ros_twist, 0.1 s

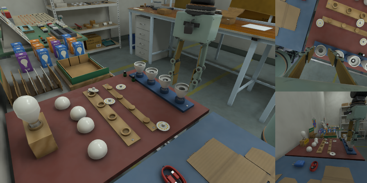R 341 -409 108, 10 2 -99, 17 -98 0, 64. Base. Camera 813 -87 436, -51 -65 -57, -79 61 0

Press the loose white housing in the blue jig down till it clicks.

twist: {linear: {x: 0.004, y: -0.003, z: 0.018}, angular: {x: -0.09, y: 0.32, z: 0.00}}
gripper: {position: 0.064}
cmd_vel: {linear: {x: 0.000, y: 0.000}, angular: {z: 0.00}}
